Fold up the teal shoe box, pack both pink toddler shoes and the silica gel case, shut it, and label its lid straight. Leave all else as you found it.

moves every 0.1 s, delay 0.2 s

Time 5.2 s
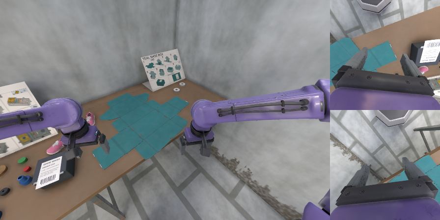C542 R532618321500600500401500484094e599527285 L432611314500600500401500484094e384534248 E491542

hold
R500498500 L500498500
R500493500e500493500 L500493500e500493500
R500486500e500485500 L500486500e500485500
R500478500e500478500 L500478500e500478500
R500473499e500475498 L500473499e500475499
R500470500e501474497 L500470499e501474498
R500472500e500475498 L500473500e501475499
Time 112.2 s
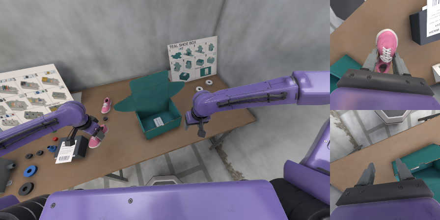C557 R539641320498600504401499488060e605543294 L418648312499600501407499537045e368572247 E497556

R517500489498503499500 L557492525500479499500e526483563
L554494530500479499500e532486561
L554496532500479499500e536490557
R499500500 L554497532500480499500e542489554
L556499531501480499500e545492549
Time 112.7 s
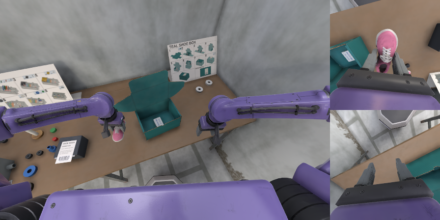C557 R551641312499600500400499495060e618546281 L444645321499600500400499502045e377564273 E497556

L556500531501480499500e547494543
L555501531501479499500e549497538
L551501529501481499500e548498532
L545501526501483499500e543500525
L530501516501489499500
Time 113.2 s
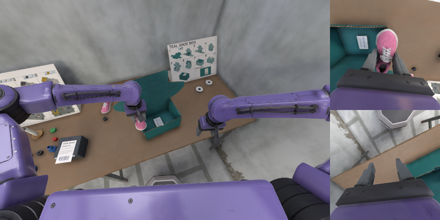C557 R550641312500600500400500495060e618546282 L469644335499600499405499469045e398561296 E497556

hold
L503500502
hold
hold
hold
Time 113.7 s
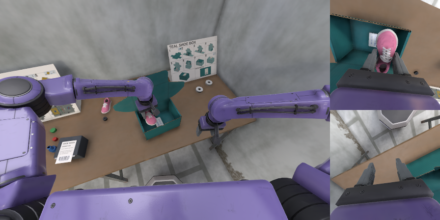C557 R550641312500600500400500495060e618546282 L479645341500600500409500458045e410561303 E497556

hold
L498519504
L496538508
L496553508e508530506
Re500502500 L498554505e508533505
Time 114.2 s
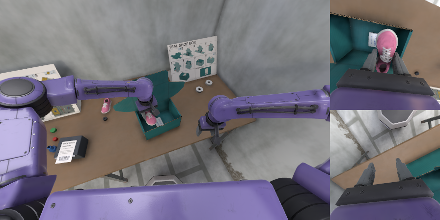C557 R550641312500600500400500495060e618546282 L479649342500600500409500458045e411562303 E497556

L499553501e509532504
L500548500e510529503
L500540499e509524502
L500530500e507519501
L500517500
